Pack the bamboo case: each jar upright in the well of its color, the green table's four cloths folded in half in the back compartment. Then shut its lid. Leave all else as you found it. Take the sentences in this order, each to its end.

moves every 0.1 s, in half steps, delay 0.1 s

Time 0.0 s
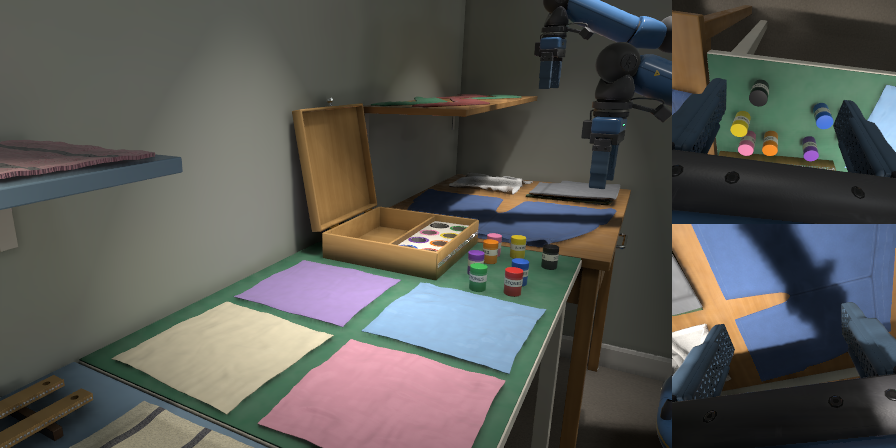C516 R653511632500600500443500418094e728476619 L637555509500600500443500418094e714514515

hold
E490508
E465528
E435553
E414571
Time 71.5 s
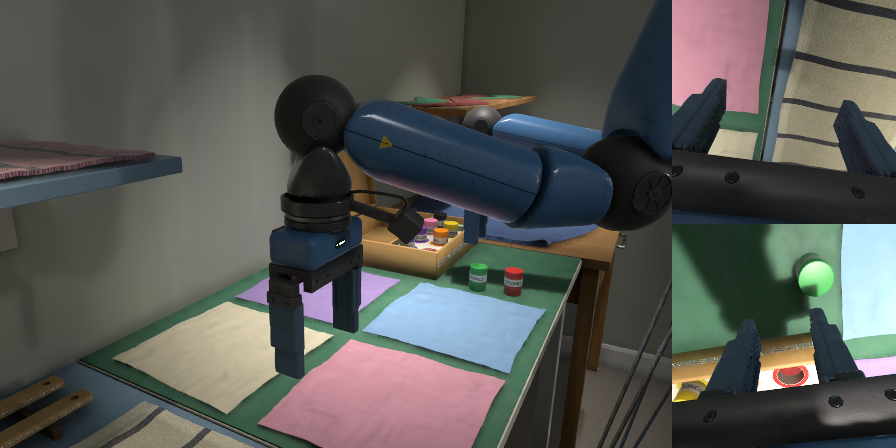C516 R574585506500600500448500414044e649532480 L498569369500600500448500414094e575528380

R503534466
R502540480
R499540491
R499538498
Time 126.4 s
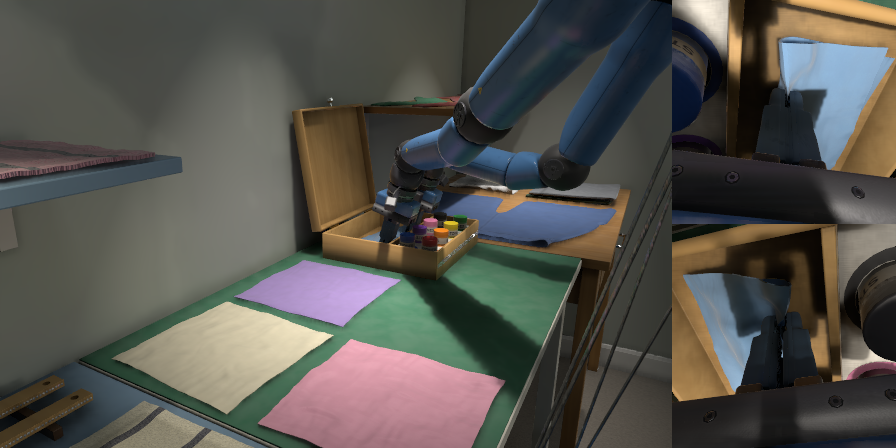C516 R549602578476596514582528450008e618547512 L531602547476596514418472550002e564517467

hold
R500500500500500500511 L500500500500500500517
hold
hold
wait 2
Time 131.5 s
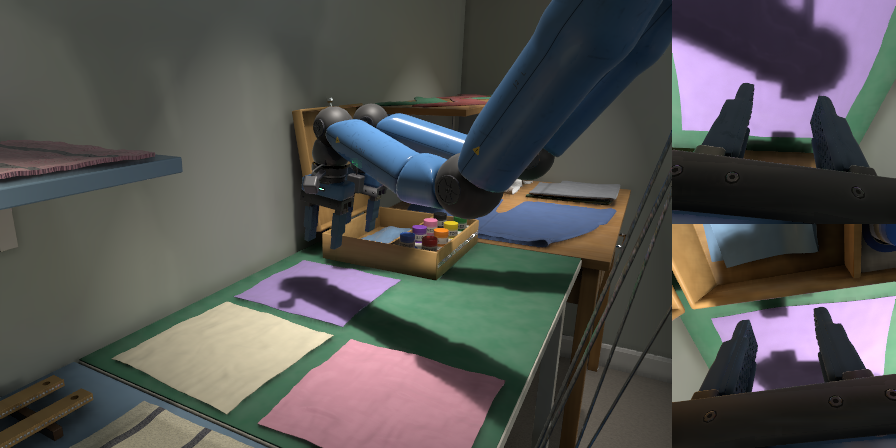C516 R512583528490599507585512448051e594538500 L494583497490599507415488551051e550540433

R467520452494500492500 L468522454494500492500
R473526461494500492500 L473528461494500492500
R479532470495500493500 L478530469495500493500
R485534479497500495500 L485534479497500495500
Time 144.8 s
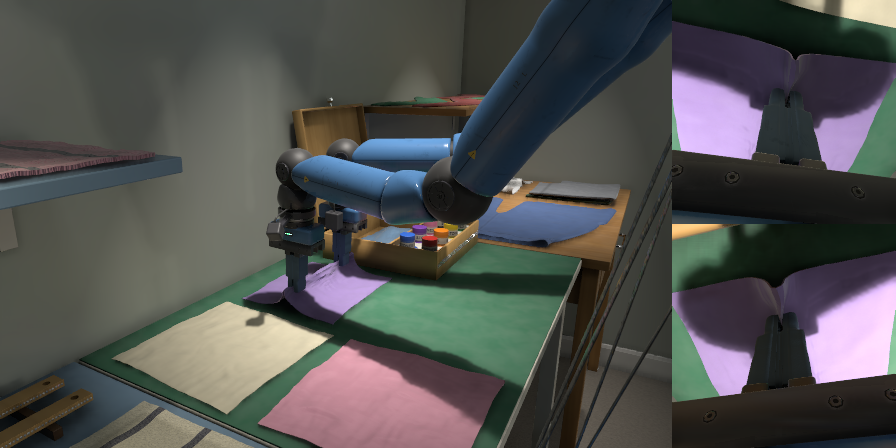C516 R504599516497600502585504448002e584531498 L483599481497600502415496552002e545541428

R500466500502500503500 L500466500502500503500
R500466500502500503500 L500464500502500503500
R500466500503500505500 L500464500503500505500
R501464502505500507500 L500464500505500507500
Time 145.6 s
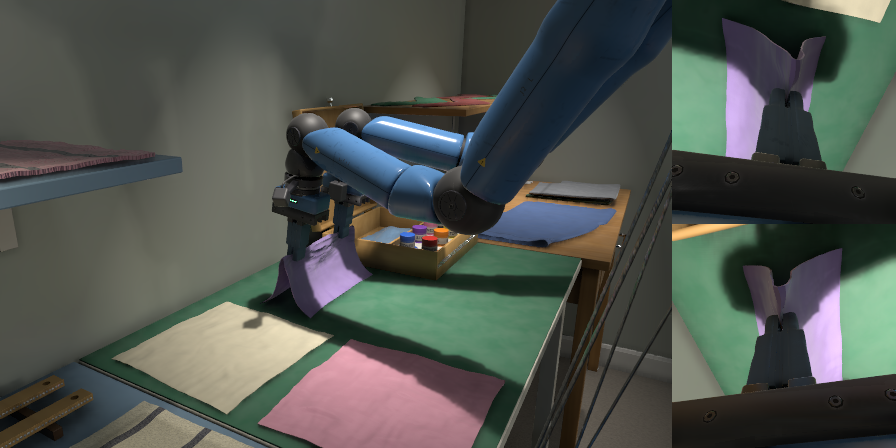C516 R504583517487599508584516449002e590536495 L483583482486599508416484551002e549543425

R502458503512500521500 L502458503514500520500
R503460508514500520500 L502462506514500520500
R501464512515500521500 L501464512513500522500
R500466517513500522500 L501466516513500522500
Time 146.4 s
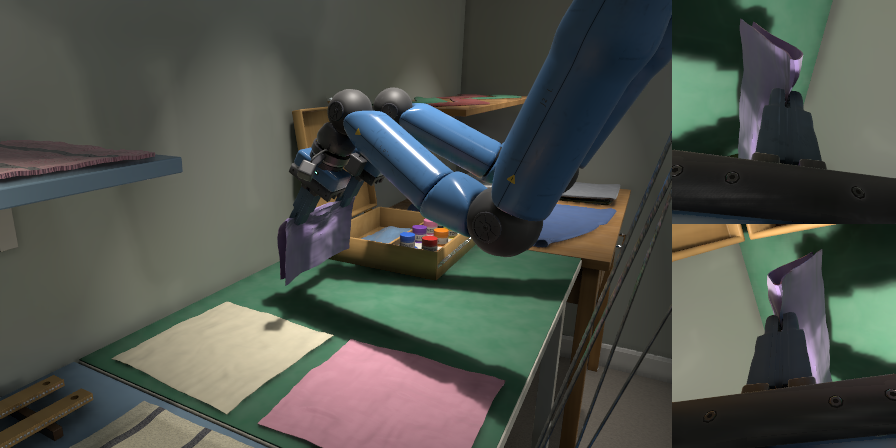C516 R505567522456586527573551455002e604545492 L484566487456586527427449545002e560549418

R506476525513500518500 L507476524510500518500
R510482532510500515500 L510480532510498515500
R516488540508500511500 L516488540508500511500
R520494547504500509500 L520496547505500507500
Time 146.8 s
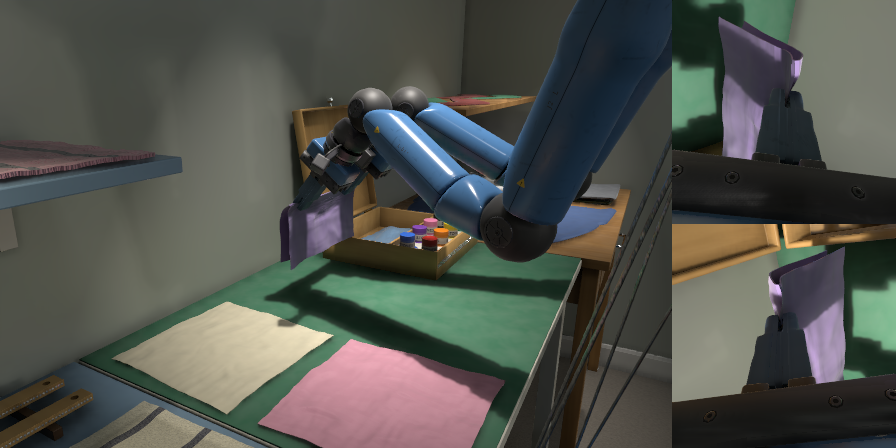C516 R506561528445577534566564461002e610548491 L485561492445576534435435539002e564550417

R523500550502500506500 L523500550503500505500
R524500552503500505500 L525500551502500506500
R525502551503500505500 L524500552503500505500
R524500549503500505500 L523500550503500505500
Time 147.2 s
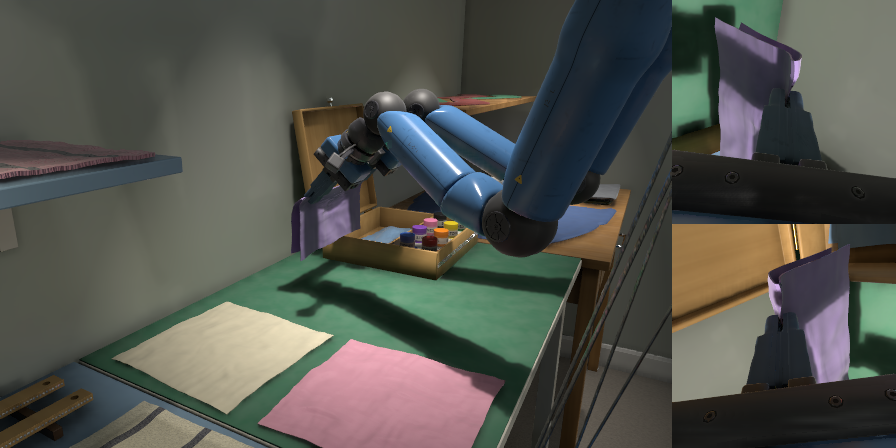C516 R511561539441573535562569462002e615550494 L490561503441573535438431538002e565550421

R523500550503500505500 L524500549503500505500
R524500552503502505500 L525500551502500503500
R525500551502502503500 L525500551502500503500
R525500551503500505500 L524500552503500505500
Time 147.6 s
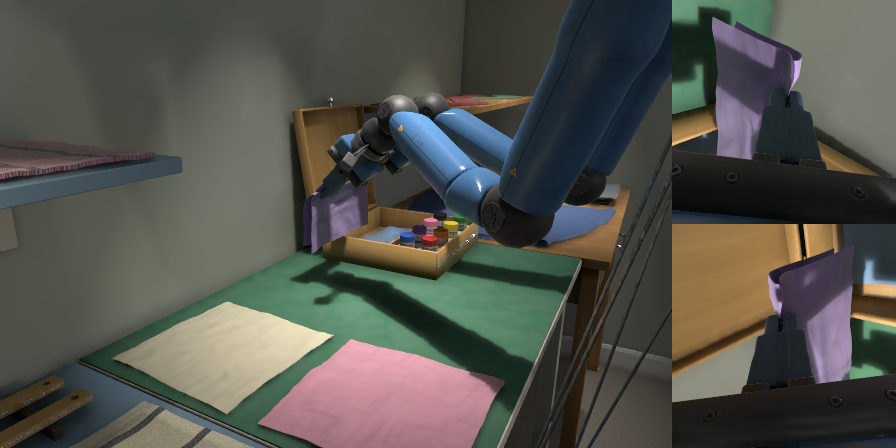C516 R516561550439570537560572464002e619551496 L495561515439570537440429536002e566548427

R524500552503500505500 L524500552503500505500
R524500552503500505500 L525500551503502505500
R525500551503500505500 L524500549503502505500
R525500551503500505500 L524500549502500503500
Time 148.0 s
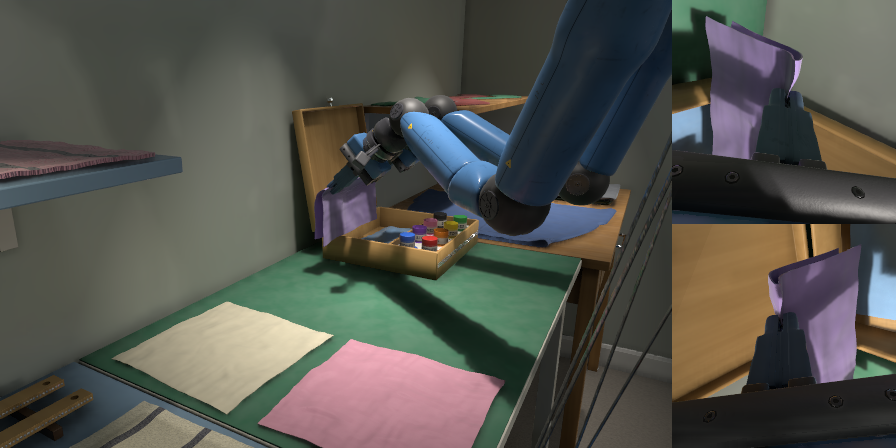C516 R522561561437567538557574465002e621551498 L501561526436567539443426534002e567545433

R525500551 L524498552502500503500
R524500552503500505500 L524500552503500505500
R524500552 L524502549503500505500
R523502547502502503500 L523500547502500503500
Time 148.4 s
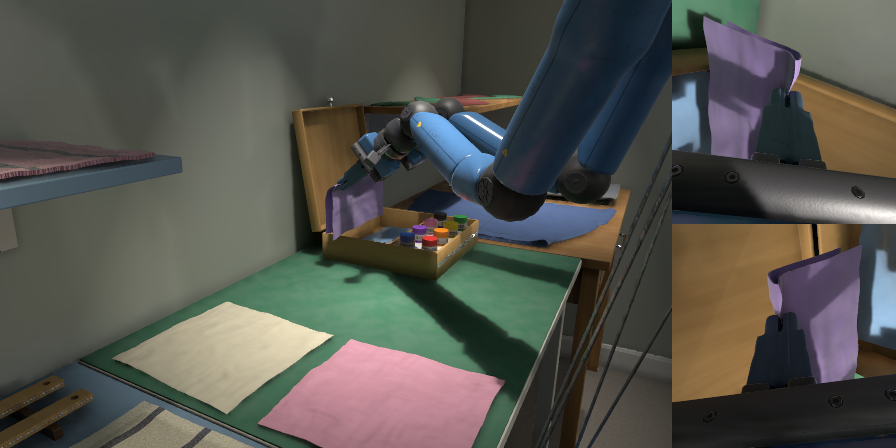C516 R527561571435565539555576467002e623551501 L505561536435565540445424533002e568542440

R521502544503502505500 L519502545502500503500
R516508537 L515508536
R509512528 L511512526
R503518518 L503516518
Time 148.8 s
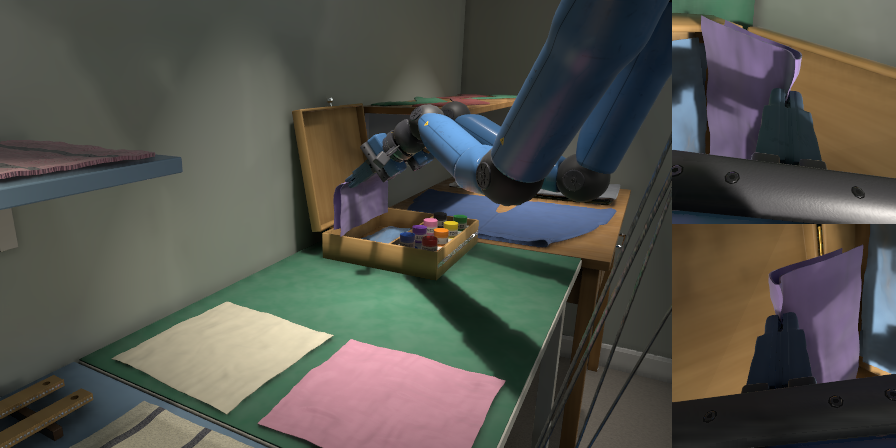C516 R532562583433562541553579468002e624551504 L510562547433562540447421532002e569538447

R499522513499500498500 L498522511
R498520511 L497520509499500498500
R498518511499500496500 L498518511498500497500
R498516514498500494500 L498516514497500495500
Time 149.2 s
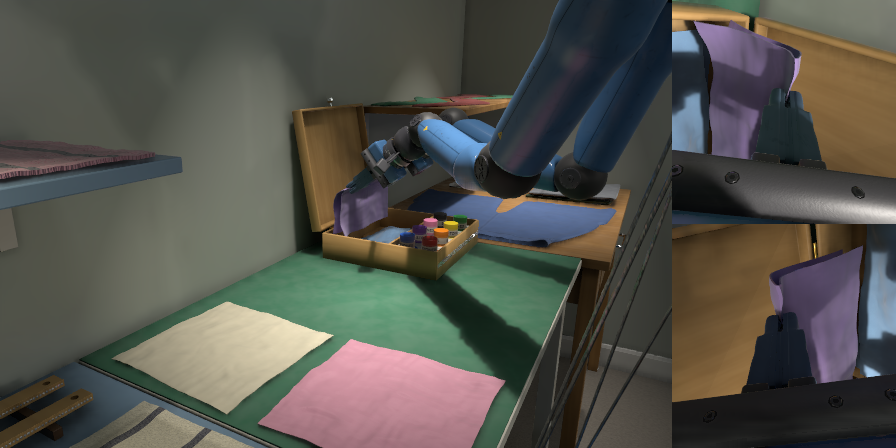C516 R532567586433563540553578467002e624550505 L510567551433562540447422532002e569536450

R497512517497500495500 L496514515495500493500
R497512517495500493500 L495510518497500492500
R497510517495500493500 L497512517497500492500
R498508514497500495500 L498510514497500495500
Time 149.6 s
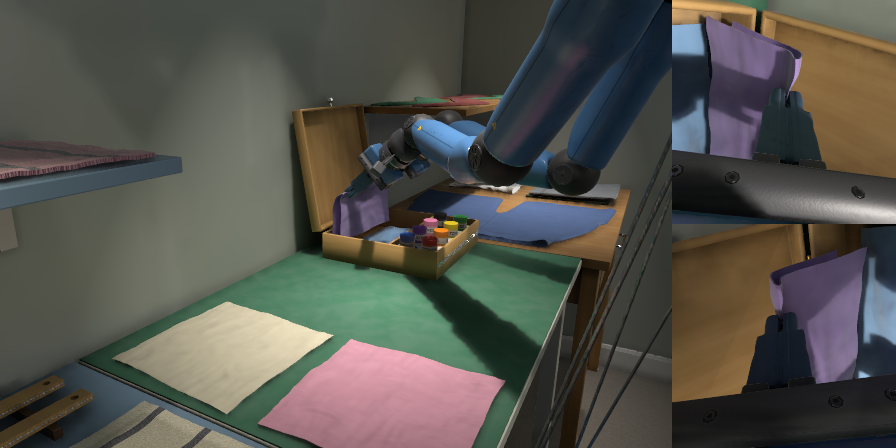C516 R531570589436567539557575465002e621548509 L510570554436566538443425534002e567532454

R496508512498500494500 L498506511498500497500
R500506510 L499504508498500497500
R501502504499500498500 L499502506
R501500502
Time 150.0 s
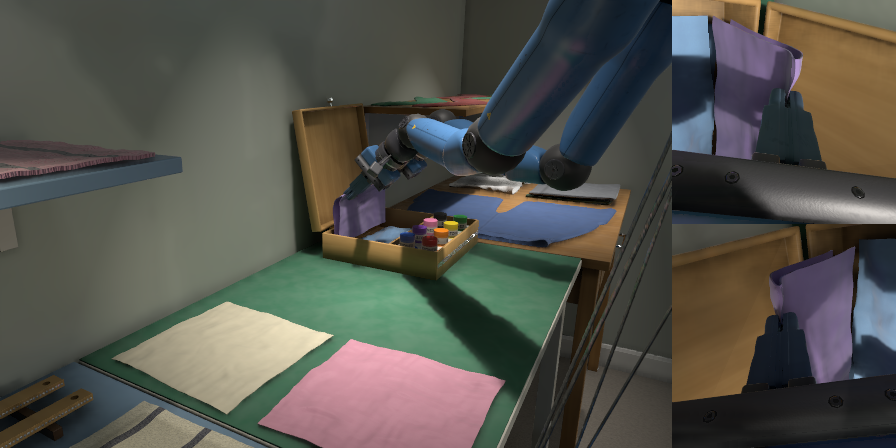C516 R530572592439570537560572464002e619547512 L509572557438569537440428536002e566528458

hold
hold
hold
hold
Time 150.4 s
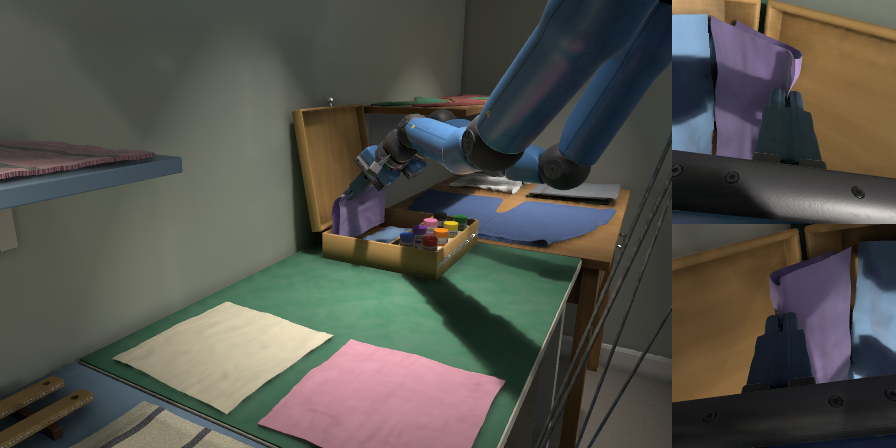C516 R530572593439570537560571464002e618547512 L509572557439570537440428536002e566527458

hold
hold
hold
hold
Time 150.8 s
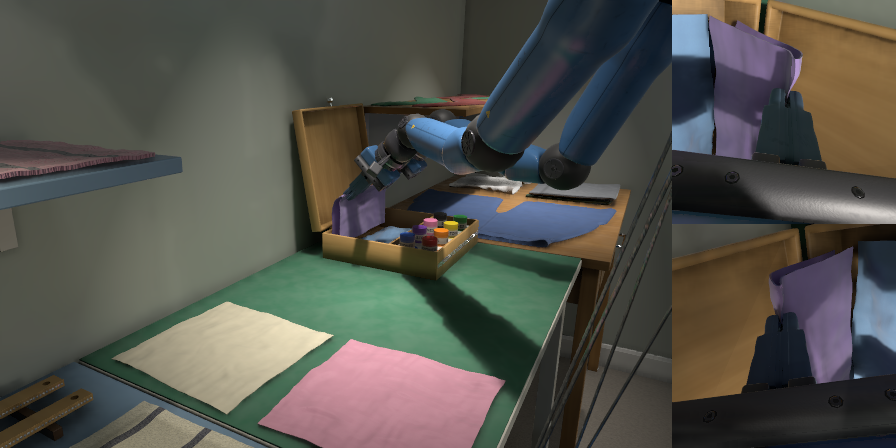C516 R530572593439570537560571464002e618547512 L509572557439570537440428536002e566527458

hold
hold
hold
hold
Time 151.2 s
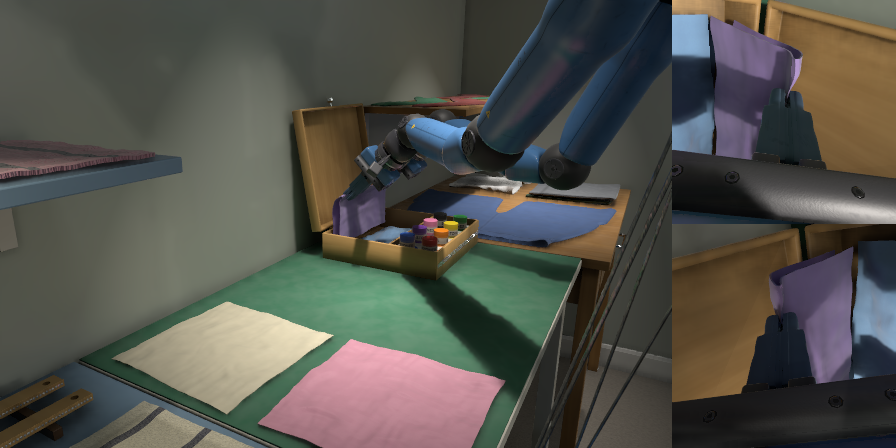C516 R530572593439570537560571464002e618547512 L509572557439570537440428536002e566527458

hold
R498500501 L498500501499502498500
R495500503 L495500503
R491500504499500498500 L492500506498500497500
R487500506498500497500 L487502506498500497500
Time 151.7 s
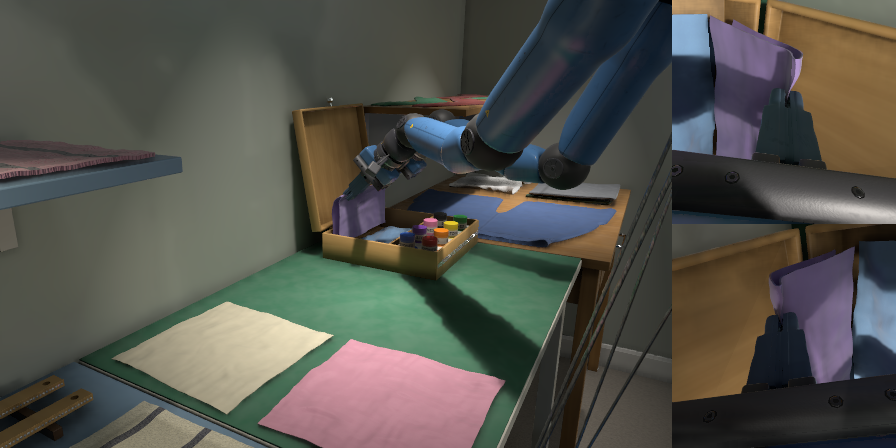C516 R530572593439570537560571464002e618546513 L509572558439570537440429537002e565527459

R486502508497500495500 L486502508497500495500
R486504508495500493500 L487506509497500495500
R489510505497500492500 L490508507498500494500
R492512503497500492500 L495512503497500492500
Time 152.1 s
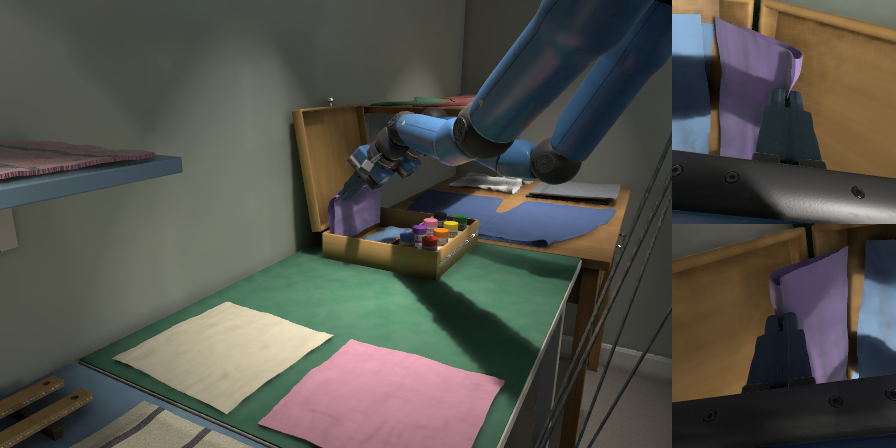C516 R527573595442573535563568462002e614544516 L506573560442573535438432538002e562522463

R500516500495500493500 L500516500495500493500
R506518498495500493500 L505516497495500493500
R511518495495500493500 L510518493495500493500
R513516491495500493500 L513516494495500493500
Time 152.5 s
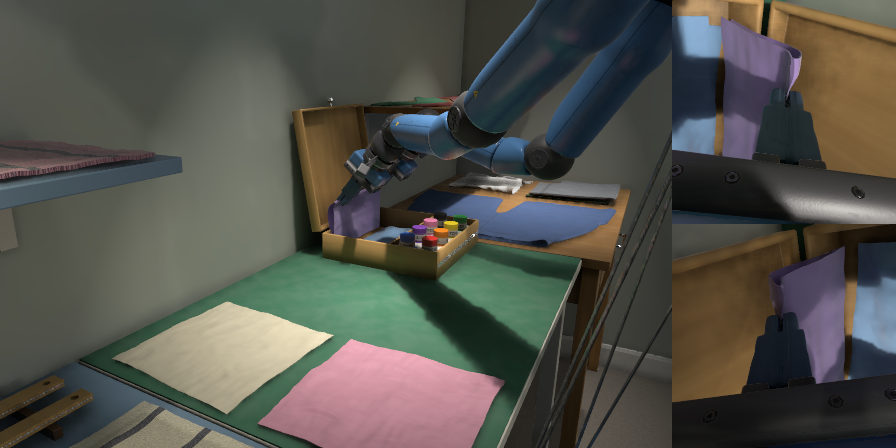C516 R527577595446577533566563460002e612542518 L505577560446577533434437540002e561518465

R515518490495500493500 L516518491497500492500
R515516490495500493500 L516516489497500492500
R518516490497500492500 L516516489495500493500
R518516490497500492500 L518516490495500493500
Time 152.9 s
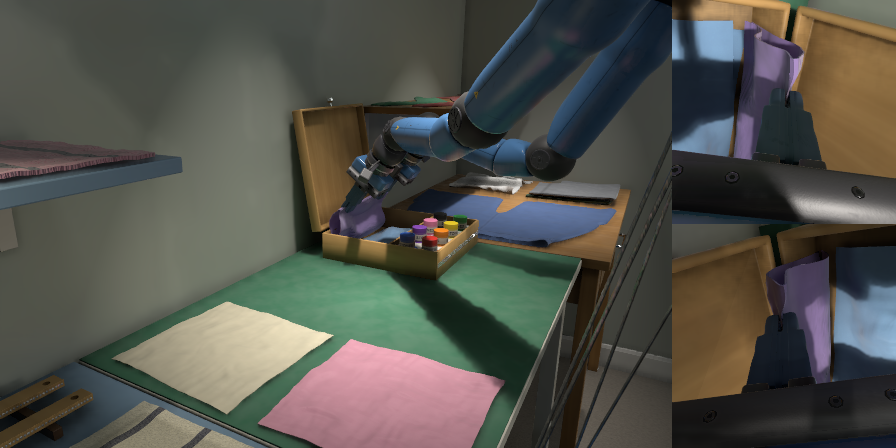C516 R530581593450581530569558458002e613543517 L509581558450581531431441542002e561519464

R518516490495500493500 L518518490495500493500
R518516490495500493500 L518518487495500493500
R518518487495500493500 L518516487495500493500
R518516487495500493500 L516514489495500493500
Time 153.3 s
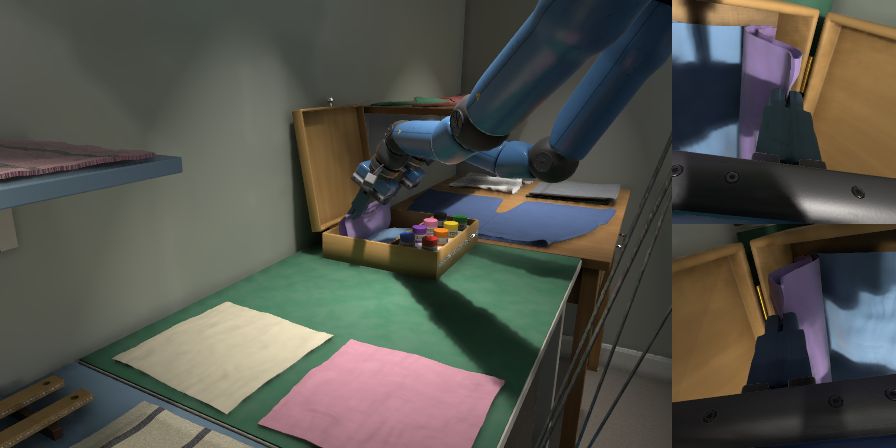C516 R533584591454584528572554456002e614544516 L512585556454584528428446544002e562520464

R518514490495500493500 L518514490497500492500
R518514490497500492500 L519516489497500492500
R518516487497500492500 L519516489495500493500
R518516487495500493500 L518514487495500493500
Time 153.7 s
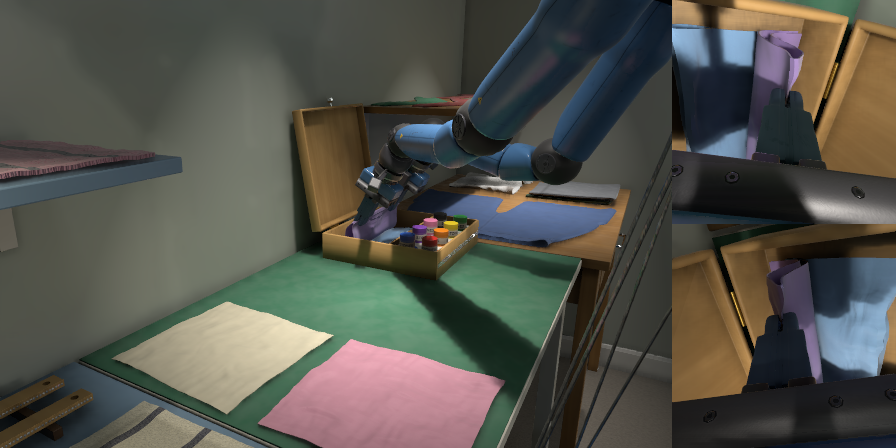C516 R537588589459587525575548455002e615545515 L516588553459587526425452545002e562522463

R519514489495500493500 L518514487494500492500
R519514489494500492500 L519514489494500492500
R519514489494500492500 L518514490495500493500
R516514489497500492500 L518514487495500493500
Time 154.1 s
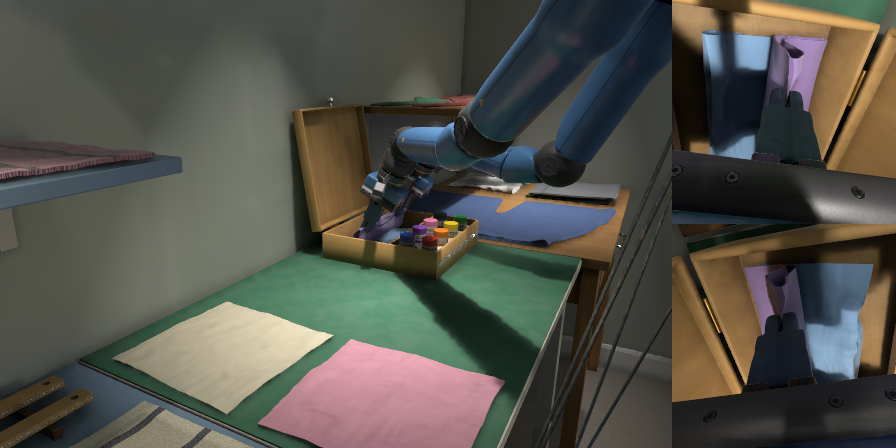C516 R541591586463590523577544454002e616545514 L520591551463590522423457547002e563522462

R516512489497500492500 L518512487495500493500
R518510487495500493500 L519510489497500492500
R519510489497500495500 L519510489497500492500
R519510489497500495500 L516510489497500495500
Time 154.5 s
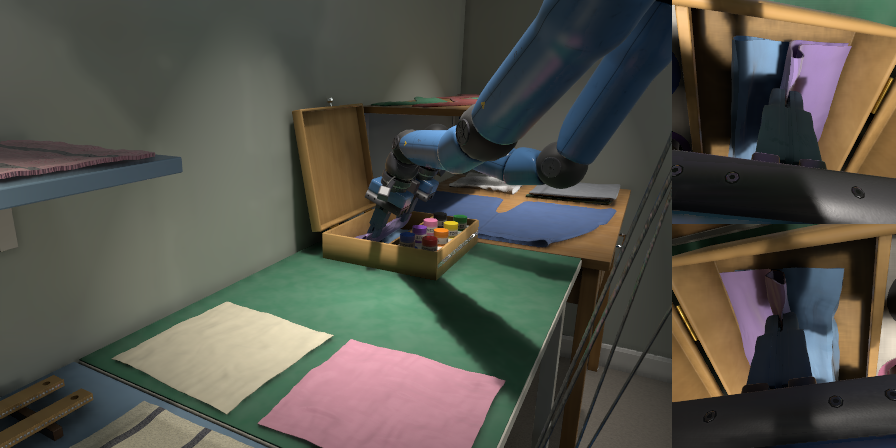C516 R545594583468593519580537452002e617546513 L524594548469593519421463548002e564524461

R518508490495500493500 L515508490497500495500
R516508491497500495500 L516508491497500495500
R513510491497500495500 L513510491497500495500
R510512493497500495500 L511512492
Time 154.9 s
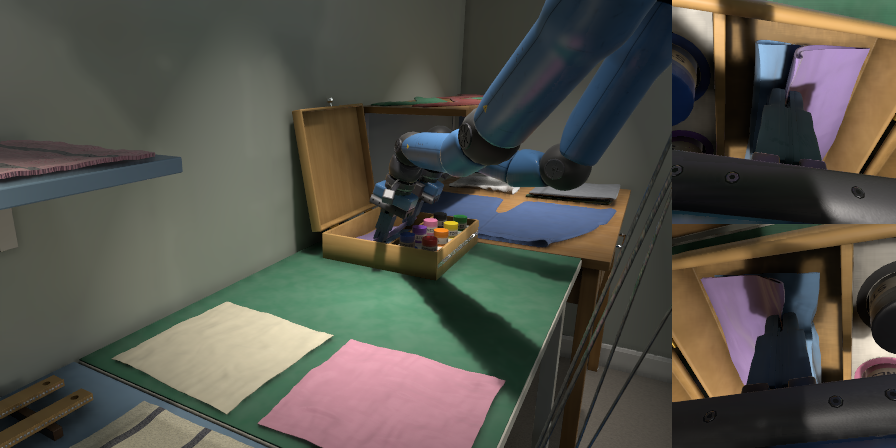C516 R549596581472594517581533451002e619547512 L528596546472595517419467549002e565525460

R507512495 L507510495498500497500
R505510497500500497500 L505510497
R502508499 L502508499
R500504500499500498500 L502506499499500498500
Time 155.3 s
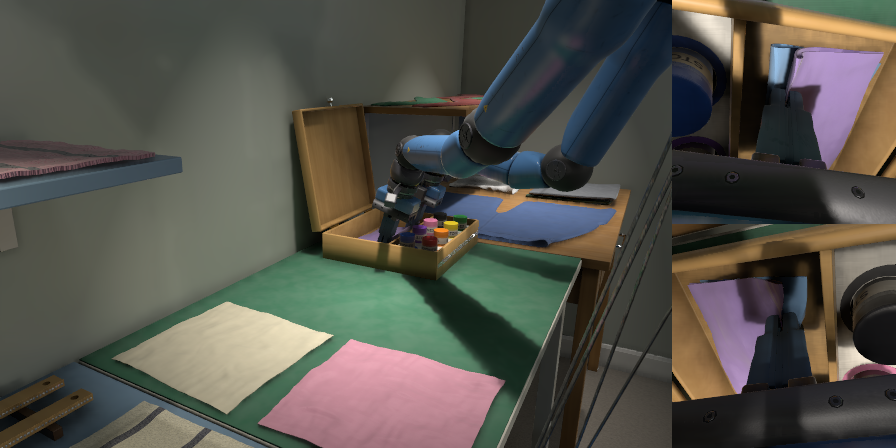C516 R551599580474595516582530451002e619547511 L530599545474595515419470550002e565525461

hold
R502500499
hold
hold
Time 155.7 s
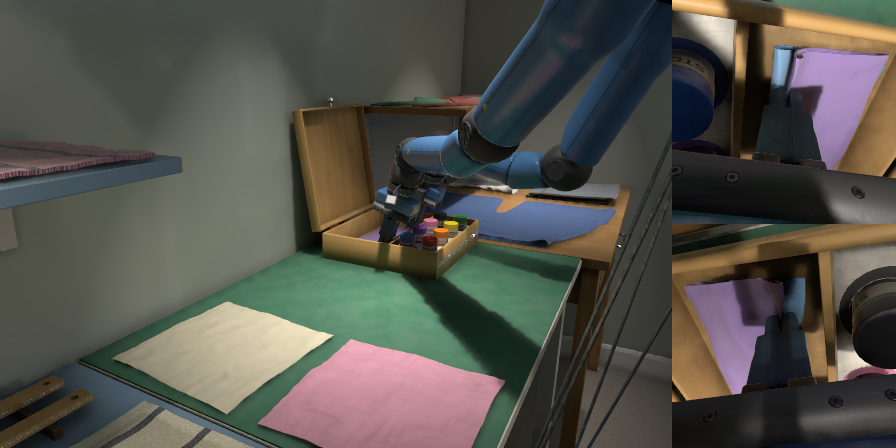C516 R551600580475596515582529451002e619547512 L530600545475596515418471550002e565524461

hold
L502498499
R503498498 L503500498502498499500
R505498497 L505500497
R508500497 L505498497501500502500
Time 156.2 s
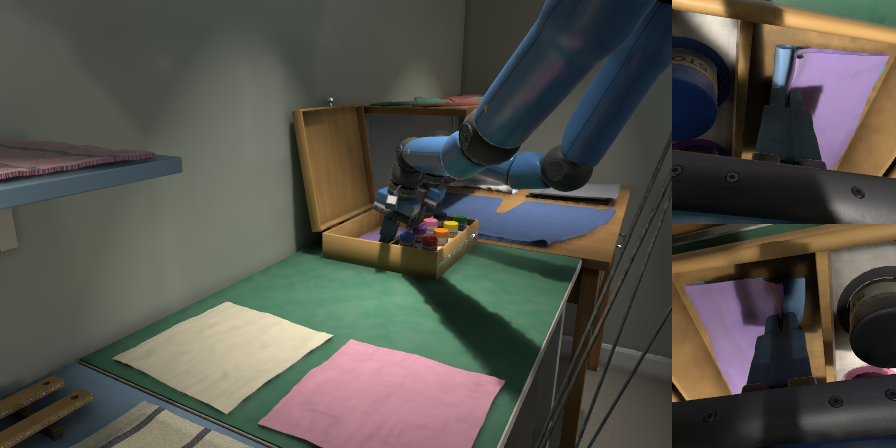C516 R551600580475596515582529451002e619547511 L530600545475596515418471549002e565525461

R506500498 L505498497
R503500498
L502500499
hold
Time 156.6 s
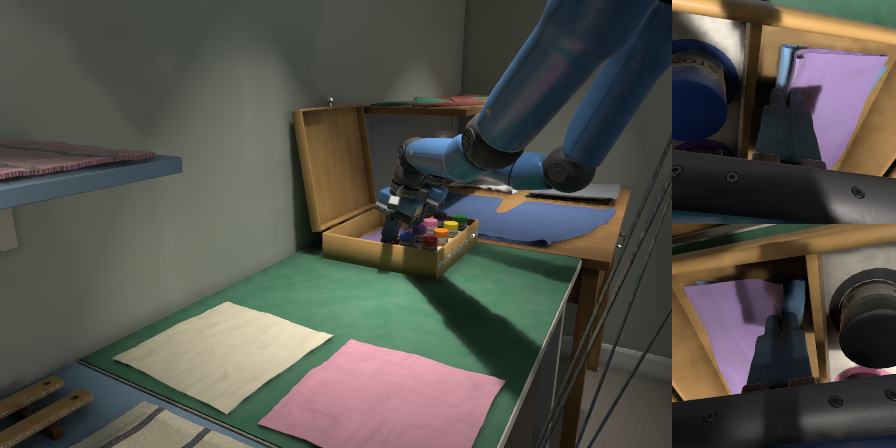C516 R552600579475596515582529451002e620548511 L531600544475595516418470549002e566527459

hold
R500498500501500502515 L500500500500500500515
hold
hold
hold
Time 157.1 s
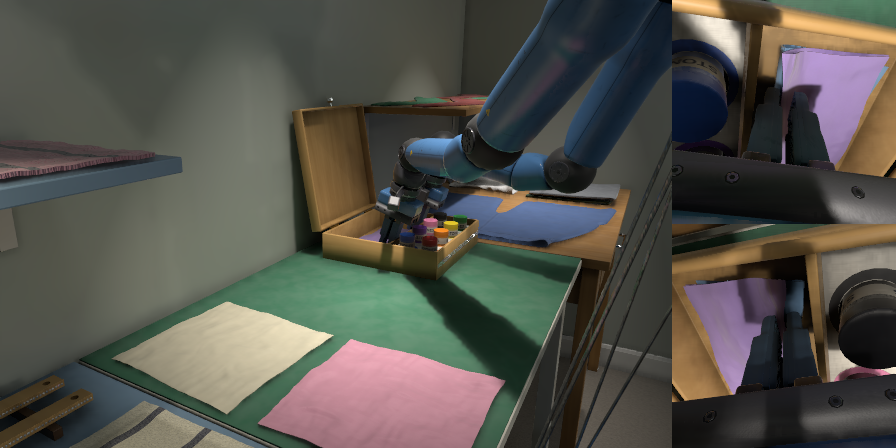C516 R552600579474595516582530451014e620548510 L531600544474595516418470549016e566527459

hold
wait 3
R503498498 L503498500
R503496498 L504494499
R503492498499500498500 L504488499
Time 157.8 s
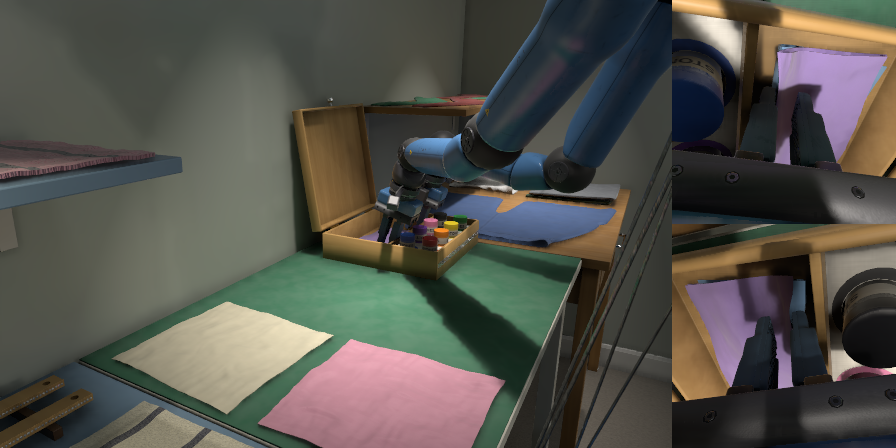C516 R552600580474595516582530451017e620548510 L531600544475595516418470549017e566526459

R505484497499500498503 L503484498
R505478497500500500503 L503480498
R503478498500502500505 L503478498500500500504
R500478497 L500478497
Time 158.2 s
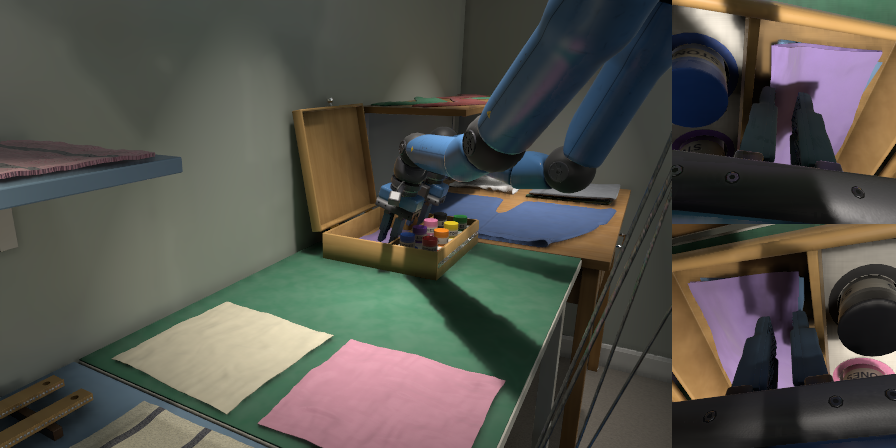C516 R553597579475596515582529451017e620548510 L532597544475595516418470549017e566528458

R499474498500500500509 L499476498500500500508
R499472498 L498472497
R496468498501500502505 L498468497500500503514
R495468493 L497468495
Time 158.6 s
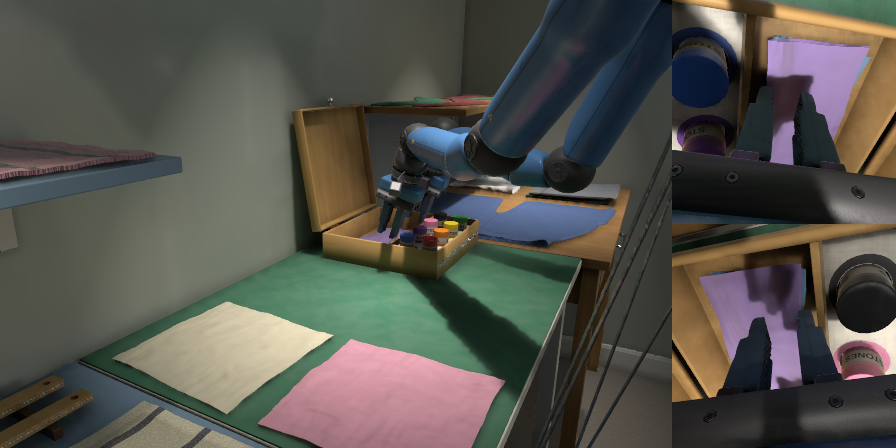C516 R553591579475596515582529450026e620548510 L532591544475595516418470549026e566529457

R496468491501500502507 L494470492501500502507
R492472486 L491472484
R490476478500500500506 L490476478500500500506
R489480474 L489480474
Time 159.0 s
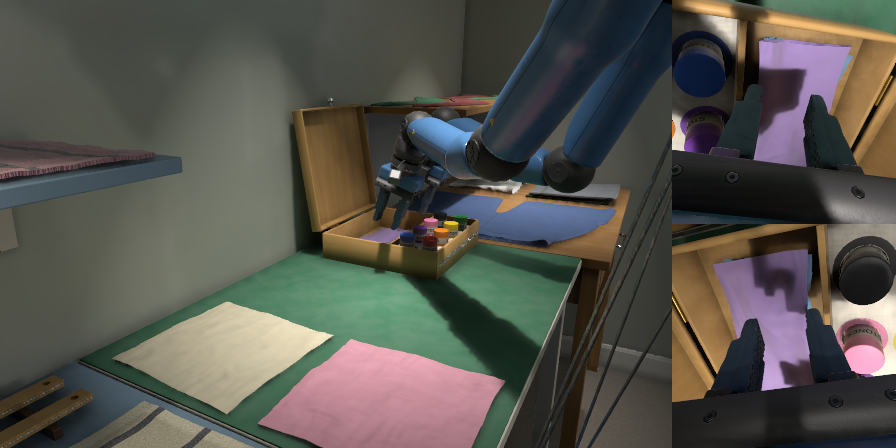C516 R552585577474595516581531451038e620548510 L530584542473595516419469549038e567531455

R489484474 L489486474
R493490480 L492490481
R495494489 L496494488
hold
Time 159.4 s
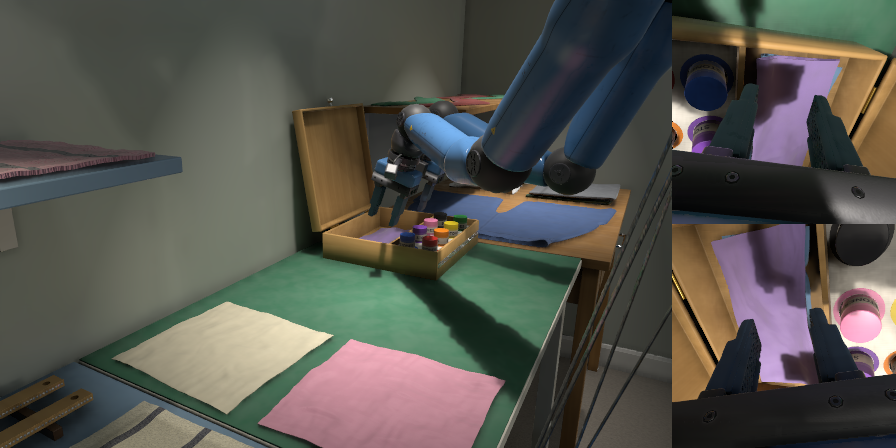C516 R549581571474595516581531450044e619548508 L528581536473595516419469549044e566534451

R499500498498500501503 L500500500500500500503
hold
hold
hold
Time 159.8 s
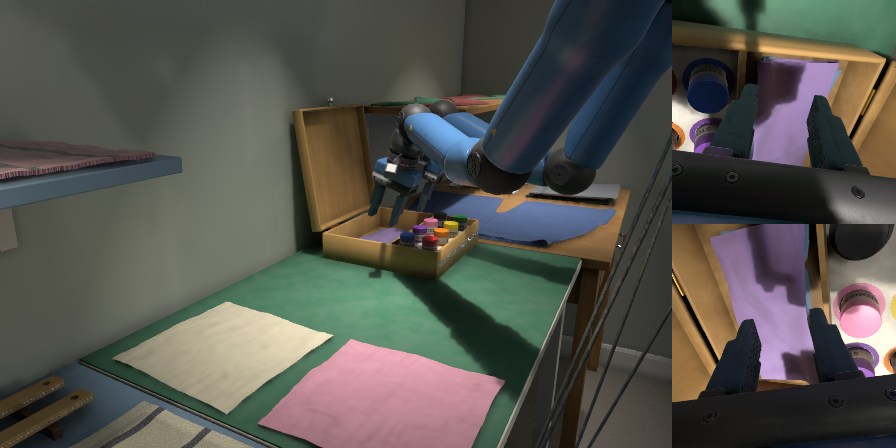C516 R549581571474595516581531450044e619548508 L528581536473595516419469549048e566535450

hold
hold
R500500493502500499500 L498500490
R498498480 L495500479499500498500
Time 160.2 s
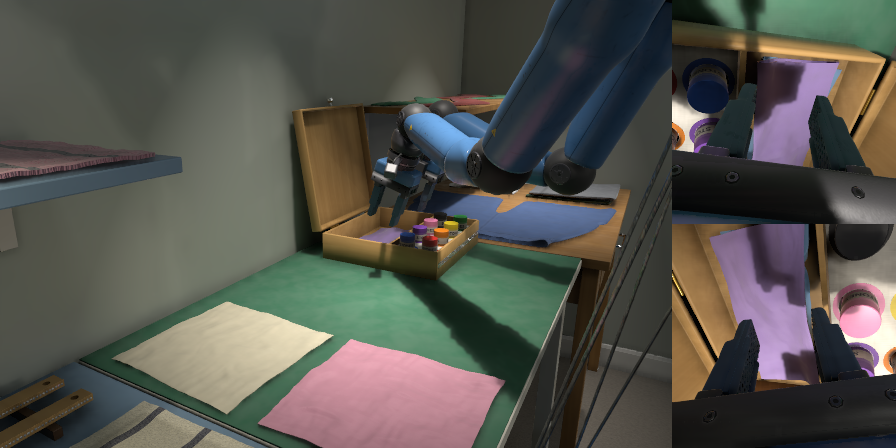C516 R549581571474595516581531450047e619548508 L528581536473595516419469549047e566535450

R494498460 L491500462498502497500
R492500442499502498500 L487498446498504497500
R490500426497504495500 L482498429498504497500
R489500418497506495500 L481500420498504497500
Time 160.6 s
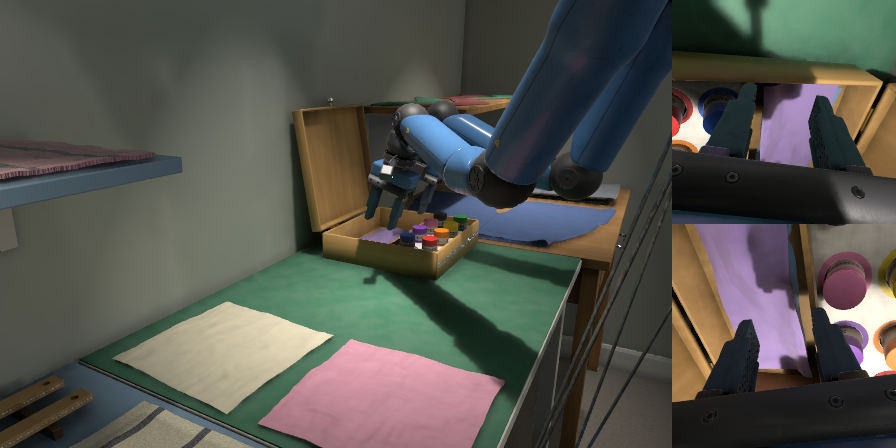C516 R548581561475596516581529449047e620550504 L526581526476596516419471551047e566539444

R487498414497506495500 L482500418497506495500
R488500413497504495500 L482500418497506495500
R488500413497504495500 L482500418495504496500
R488500413497506495500 L482500418495504496500
